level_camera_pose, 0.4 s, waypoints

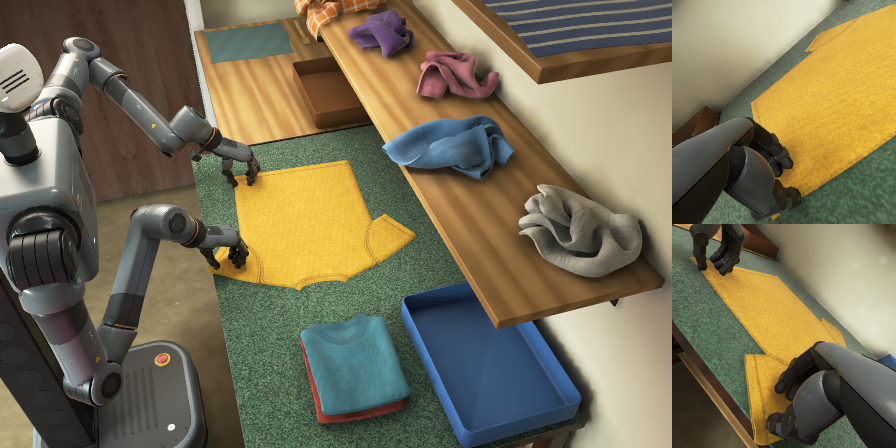R -280 1052 1013, 2 100 2, 85 -3 52, 25, tips 17 24 124, 25 65 125, 6 66 124, -14 65 121. L -273 1053 1312, 3 100 0, -98 3 -21, 23, tips 17 -26 124, 25 -66 125, 6 -66 124, -14 -65 121. Base. Camera 1070, -1 68 73, 100 2 0
R430763503502600502585497552025t500500500i500500500m500500500r500500500 L432763578503600500402503479023t500500500i500500500m500500500r500500500 B500500500

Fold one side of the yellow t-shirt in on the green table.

R432763504502600502585497552006t500502500i499490500m500491500r501490500 L433764579502600500402502479006t500490500i499509500m500508500r500508500
